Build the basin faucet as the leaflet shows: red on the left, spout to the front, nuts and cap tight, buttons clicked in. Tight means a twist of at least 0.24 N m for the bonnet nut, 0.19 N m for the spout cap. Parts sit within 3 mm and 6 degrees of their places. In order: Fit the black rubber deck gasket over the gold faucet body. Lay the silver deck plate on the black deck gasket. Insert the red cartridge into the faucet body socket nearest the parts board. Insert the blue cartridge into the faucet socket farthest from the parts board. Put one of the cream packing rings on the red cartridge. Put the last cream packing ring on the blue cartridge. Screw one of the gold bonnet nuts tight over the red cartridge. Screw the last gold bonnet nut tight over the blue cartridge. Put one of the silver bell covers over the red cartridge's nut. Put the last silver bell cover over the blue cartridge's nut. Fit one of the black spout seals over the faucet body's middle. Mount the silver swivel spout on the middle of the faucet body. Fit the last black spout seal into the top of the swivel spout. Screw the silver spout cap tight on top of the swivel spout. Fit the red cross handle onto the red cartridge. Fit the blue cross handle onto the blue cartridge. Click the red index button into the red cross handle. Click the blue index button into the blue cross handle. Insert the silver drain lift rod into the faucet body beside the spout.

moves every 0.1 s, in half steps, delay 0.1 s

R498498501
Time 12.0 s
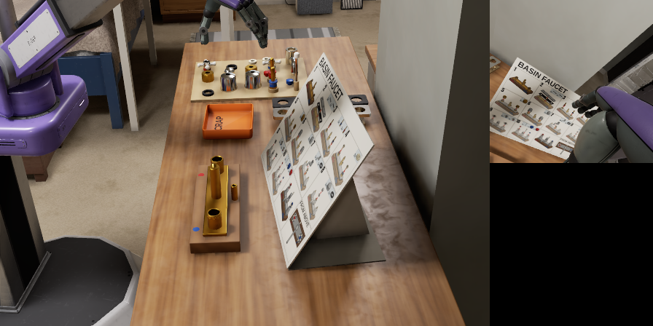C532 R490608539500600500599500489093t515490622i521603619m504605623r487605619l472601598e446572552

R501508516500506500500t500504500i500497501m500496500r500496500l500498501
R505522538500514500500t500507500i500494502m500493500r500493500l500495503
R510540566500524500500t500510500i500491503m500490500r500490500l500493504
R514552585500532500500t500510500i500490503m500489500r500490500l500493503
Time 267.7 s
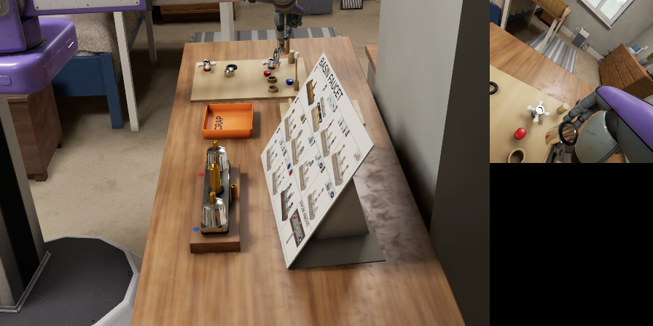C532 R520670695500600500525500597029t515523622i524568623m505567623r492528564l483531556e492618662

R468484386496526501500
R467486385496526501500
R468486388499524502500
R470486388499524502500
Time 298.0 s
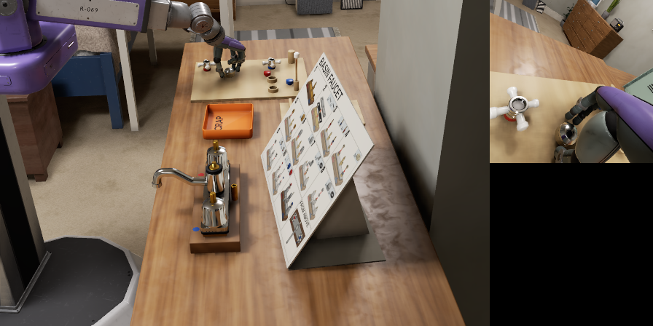C532 R479697704500600500571500570043t515519622i524576623m506576623r491531578l482532570e439640673

hold
Rt500504500i500494500m500497500
R500498500500502500500t500505500i500493500m500495500
Rt500505500i500493500
R499498498500500500500t500504500i500492500m500495500
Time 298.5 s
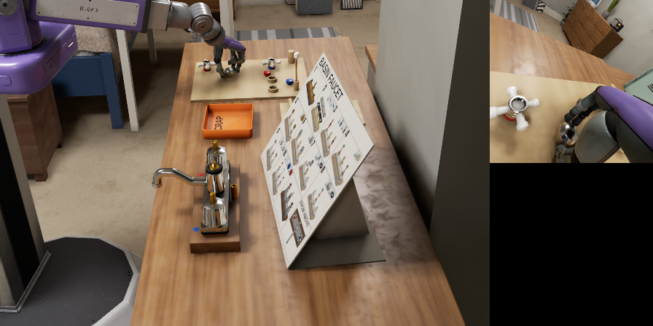C532 R479697704500600500571500570036t515522622i524571623m506574623r491531578l482532570e439640673

R497498497500498500500t500504500i500493499m500495500
Rt500501500i500496499m500495500
R499498498t500499500i500498500m500495500
Rt500502499i500499500m500501500
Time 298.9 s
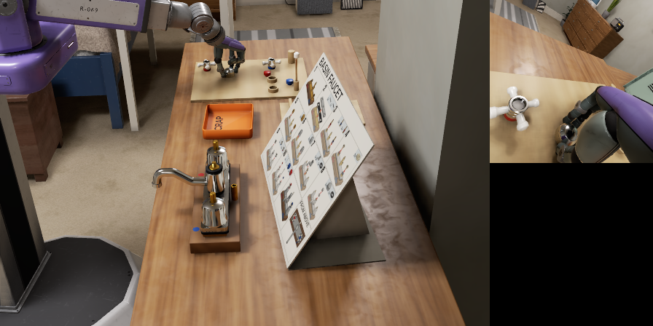C532 R479697704500600500571500570029t515523622i524566623m506568623r491531578l482532570e439640673

Rt501510498i499496499m500498499r500500499l501500500
Rt501516496i499493498m500496498r501499496l502499497
Rm500494498l502499496
Rt502514496i499492498m500493498r500499496
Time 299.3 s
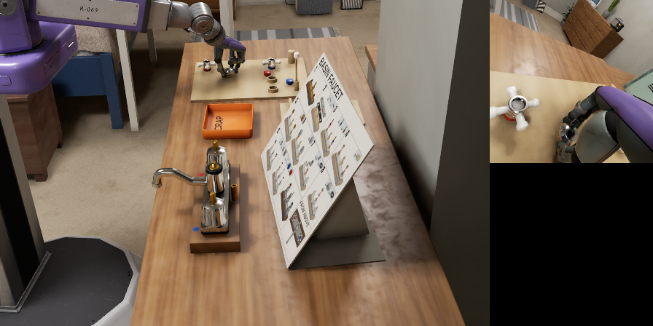C532 R479697704500600500571500570027t515525622i524566623m506568623r491531577l482531569e439640673

Rr500499496l502499496
R498496499r500499496l501499496
R498484499r500499496l501499496
R499470498r500499496l501500497
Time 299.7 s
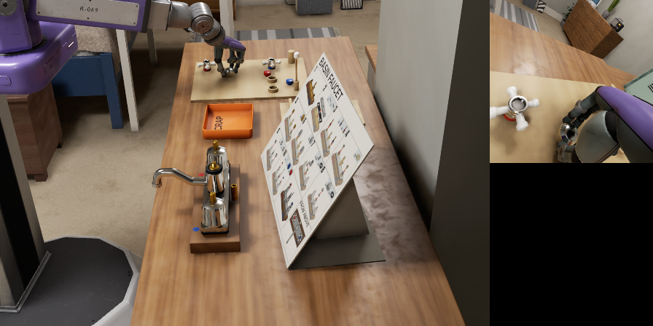C532 R479697704500600500571500570026t515525622i524565623m507567623r492529572l484530563e439640673

R499466498r500499496l501500497
R499472498
R498482499t502516495i498491498m499492497r500499496l500501498
Rt502518495i498490498r500500496
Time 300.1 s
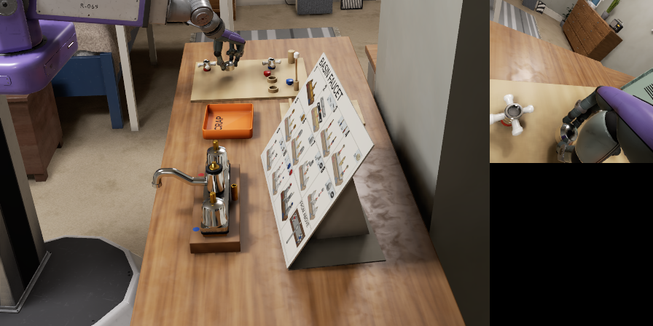C532 R479691704500600500571500570026t515525622i524565623m507567623r492528568l484530559e439636673

Rm499491497l500501499
Rr500500497l500501499
R499498498i499489498
R500486492t502518494r500500497
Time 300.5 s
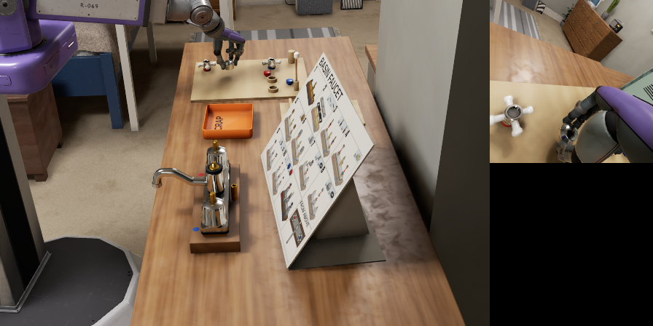C532 R479691704500600500571500570026t515525622i524565623m506566623r492528565l483531557e439635673

R501464481500498500500
R501450454500496500500
R503452422500494500500
R504464397500494500500
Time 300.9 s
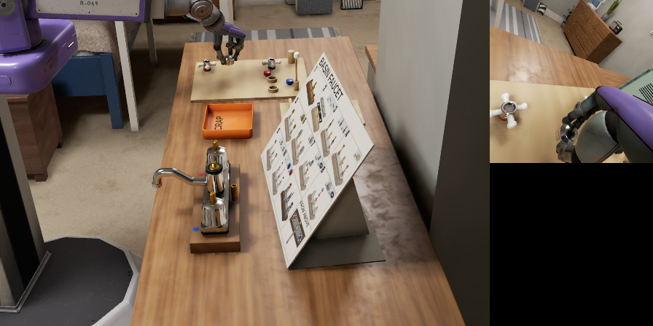C532 R479684698500600500570500572025t515525622i525565623m506566623r492528564l483531556e439630669

R506474388500492500500
R507482384500492500500
R507484384500492500500
R506482382500492500500
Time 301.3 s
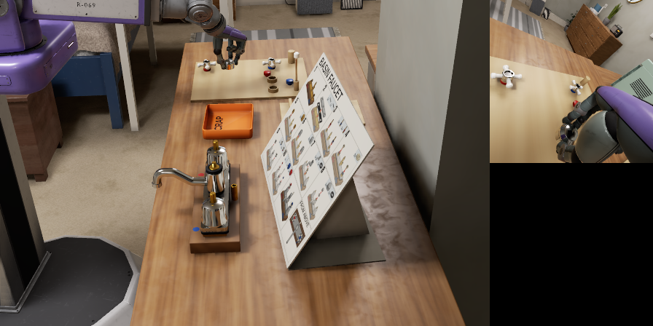C532 R480679676500600500566499575025t515525622i525565623m506566623r492528564l483531556e440626651

R507482384498490501500
R506484382498490501500
R505484384498492501500
R503484385498492501500
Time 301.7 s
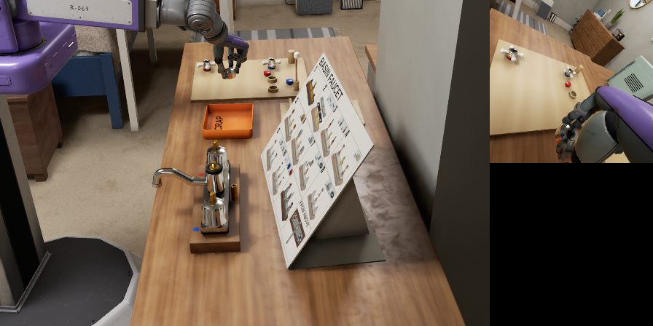C532 R482676653501600501561499579025t515525622i525565623m506566623r492528564l483531556e442623632

R503482385498492501500
R502482383498492501500
R500482384498492501500
R498484384499492502500
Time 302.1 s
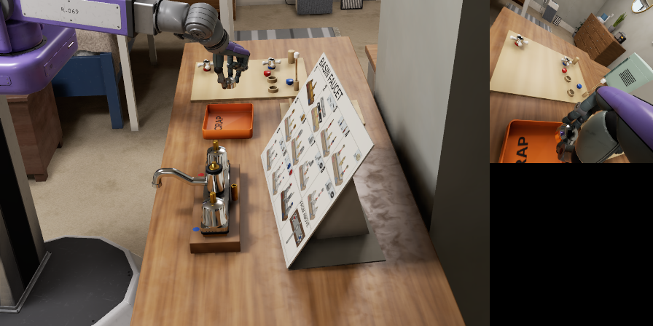C532 R482673630501600500556499583025t515525622i525565623m506566623r492528564l483531556e444621613

R499484386499492502500
R498484384498492501500
R496484385498492501500
R494484385500490500500
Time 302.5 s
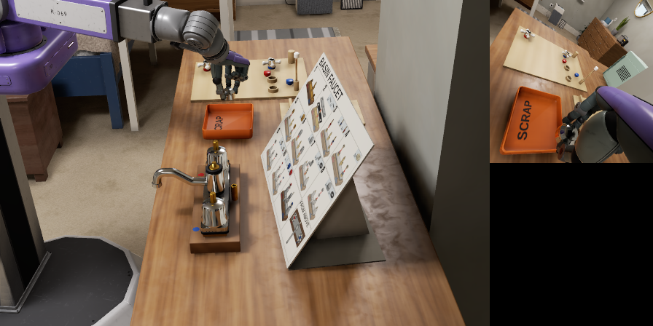C532 R482670607501600500551499586025t515525622i525565623m506566623r492528564l483531556e447618594

R494482385500490500500
R494482383498492501500
R492482384499492502500
R491484386499492502500
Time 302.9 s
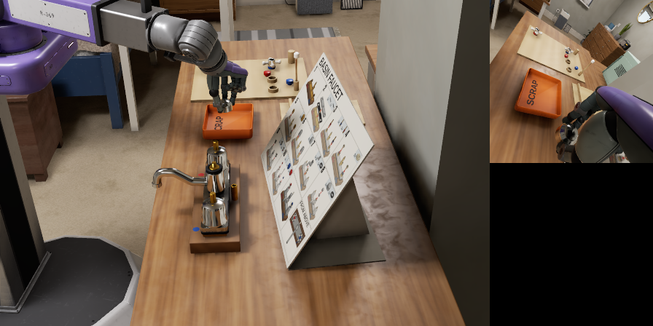C532 R481666584501600501546499589025t515525622i525565623m506566623r492528564l483531556e449616573

R491484386498492501500
R490484384498492501500
R490482384498492501500
R490482384498492501500
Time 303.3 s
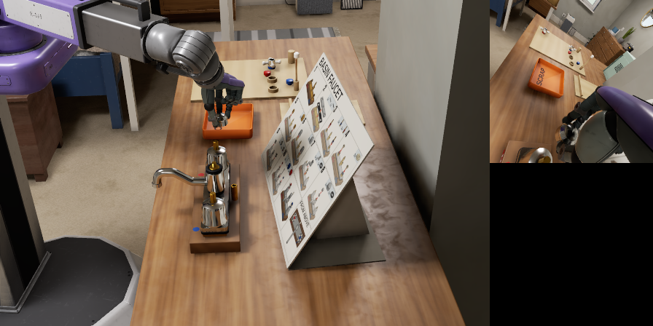C532 R479663561501600501541499591025t515525622i525565623m506566623r492528564l483531556e451613552

R489482387498490501500
R490490393498492501500
R491504403500492500500t501518495i497489497m501492497
R492520427
